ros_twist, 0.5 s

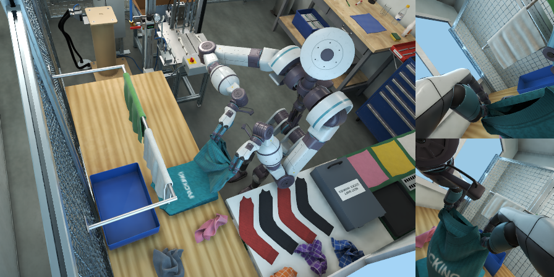R 570 -26 350, 48 23 -85, 77 37 53, 2, tips 26 64 150, 29 87 154, 6 85 153. L 602 169 353, 48 23 -84, -77 -35 -54, 0, tips 15 -46 153, 31 -62 154, 4 -63 156. Base. Camera 1301 568 1669, -42 -38 -82, -84 51 19

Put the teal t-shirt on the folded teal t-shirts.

right_twist: {linear: {x: -0.024, y: 0.002, z: -0.104}, angular: {x: -0.06, y: 0.14, z: -0.06}}
right_gripper: {position: 0.000}
right_thumb: {thumb_x: 0.000, thumb_y: 0.000, thumb_z: 0.000}
right_index: {index_x: 0.000, index_y: 0.000, index_z: 0.000}
right_middle: {middle_x: 0.000, middle_y: 0.000, middle_z: 0.000}
left_twist: {linear: {x: -0.033, y: -0.002, z: -0.083}, angular: {x: -0.04, y: 0.11, z: -0.05}}
left_gripper: {position: 0.000}
left_thumb: {thumb_x: 0.000, thumb_y: 0.000, thumb_z: 0.000}
left_index: {index_x: 0.000, index_y: 0.000, index_z: 0.000}
left_middle: {middle_x: 0.000, middle_y: 0.000, middle_z: 0.000}
cmd_vel: {linear: {x: 0.000, y: 0.000}, angular: {z: 0.000}}
